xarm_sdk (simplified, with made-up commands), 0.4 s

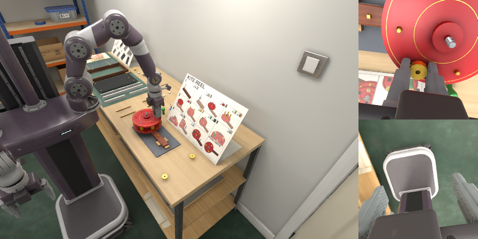R 334 -104 100, 0 0 -100, 0 -100 0, 94. L 149 501 99, 0 0 -100, -100 6 0, 24. Base. Camera 896 93 755, -62 46 -64, 60 80 0
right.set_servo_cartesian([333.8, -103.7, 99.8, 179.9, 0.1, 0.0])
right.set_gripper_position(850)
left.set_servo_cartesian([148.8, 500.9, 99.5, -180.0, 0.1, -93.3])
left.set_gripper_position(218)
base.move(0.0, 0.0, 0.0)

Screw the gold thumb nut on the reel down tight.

right.set_servo_cartesian([333.7, -103.7, 99.9, 179.9, 0.1, 0.0])
left.set_servo_cartesian([148.9, 500.9, 99.5, -179.8, 0.4, -93.3])
left.set_gripper_position(317)
base.move(0.1, 0.0, 0.0)
